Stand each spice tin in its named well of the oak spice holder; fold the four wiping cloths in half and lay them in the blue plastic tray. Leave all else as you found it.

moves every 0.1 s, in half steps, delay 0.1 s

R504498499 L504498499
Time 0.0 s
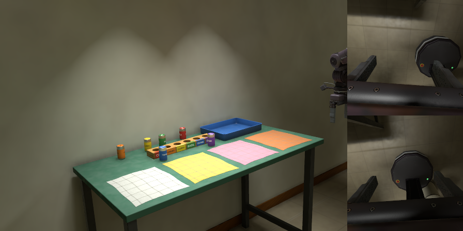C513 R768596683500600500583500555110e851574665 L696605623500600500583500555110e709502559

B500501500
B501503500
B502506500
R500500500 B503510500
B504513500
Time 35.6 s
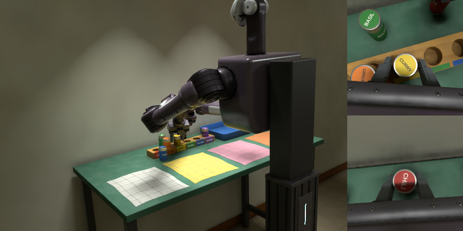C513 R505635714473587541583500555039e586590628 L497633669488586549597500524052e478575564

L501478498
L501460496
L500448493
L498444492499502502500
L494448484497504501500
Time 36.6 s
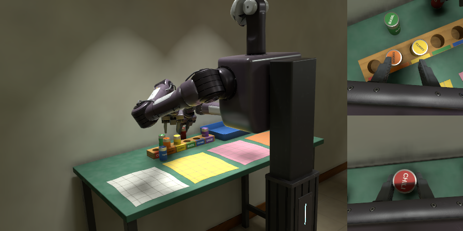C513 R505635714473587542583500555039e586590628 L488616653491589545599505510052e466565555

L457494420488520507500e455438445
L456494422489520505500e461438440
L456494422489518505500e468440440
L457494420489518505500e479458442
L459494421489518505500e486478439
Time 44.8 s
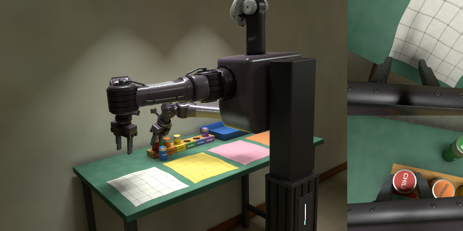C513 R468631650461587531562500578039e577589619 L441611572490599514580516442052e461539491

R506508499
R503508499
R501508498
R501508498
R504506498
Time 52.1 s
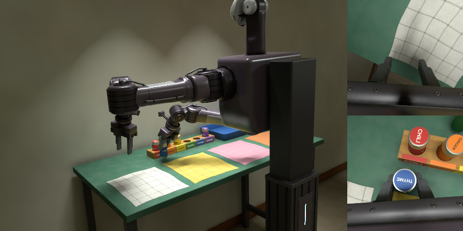C513 R479626632461587531562500579039e588600613 L441611572490599514580516442052e461539491

R540458530500506500500
R556476543500510500500
R567490555500512500500
R573498559500512500500
R573498559500514500500
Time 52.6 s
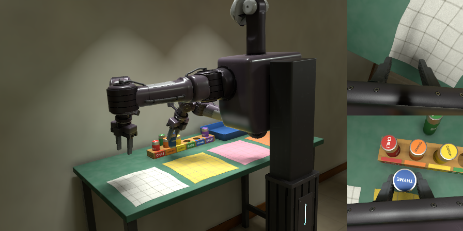C513 R494621644464587534568500573039e597604611 L441611572490599514580516442052e460539491

R572498558502514501500
R570498557503512499500
R572498558501512498500
R572496558500514500500
R559496559500510500500
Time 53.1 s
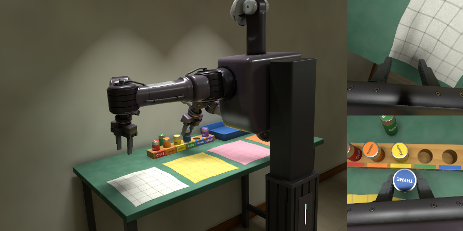C513 R515620662468587539578500563039e607608610 L441611572490599514580516442052e461539491

R546498565500506500500
R533500566500504500500
R524498567
R521496570
R520498567
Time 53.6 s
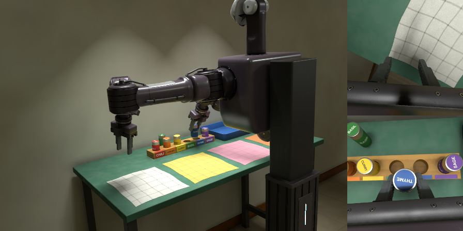C513 R522620679470587539579500561039e606607611 L441611572490599514580516442052e461539491

R516504554e491486528
R513512538e499488526
R510514521
R507514507
R504510501
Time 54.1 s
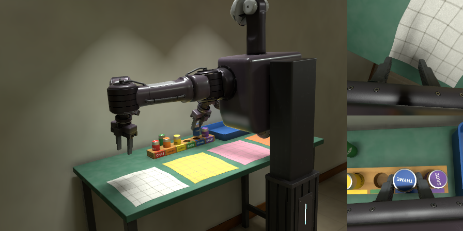C513 R525624689470587539579500561039e606606615 L441611572490599514580516442052e461539491

R503508499
hold
hold
hold
R501500498
R501502498
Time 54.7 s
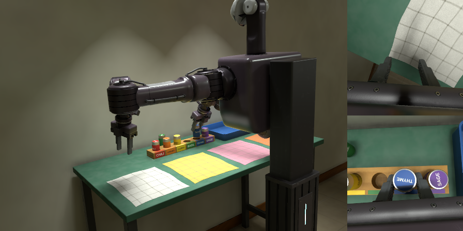C513 R525625689470587539579500561039e607606615 L441611572490599514580516442052e461539491

R503506499
R503508499
R503510499
R503510499
R504508498
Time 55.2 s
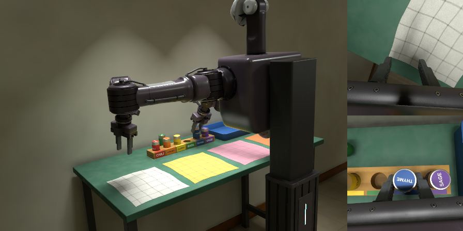C513 R524628689470587540579500561039e609606616 L441611572490599514580516442052e461539491

R502508497
R501510498
R503510499
R504508501
R503508499
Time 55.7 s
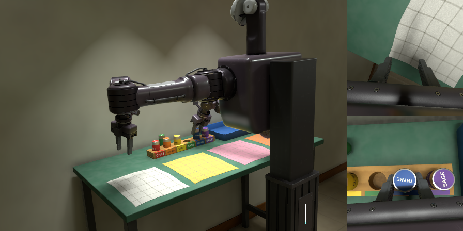C513 R524630689470587539579500561039e610606616 L441611572490599514580516442052e461539491

R503510499
R503510499
R503508499
R503506499
R503508499
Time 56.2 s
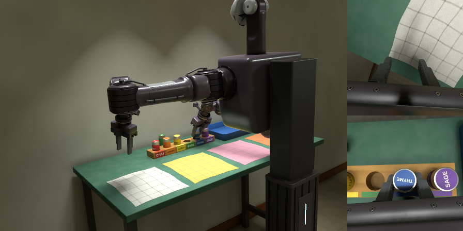C513 R524633689469586540579500561039e611606617 L441611572490598514580516442052e461539491

hold
R503500499
hold
hold
hold
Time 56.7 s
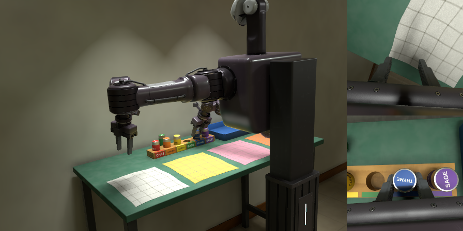C513 R524633689469587540579500561039e611606617 L441611572490599514580516442052e461539491

hold
hold
R504500498500498500513
hold
R503500499498500499500
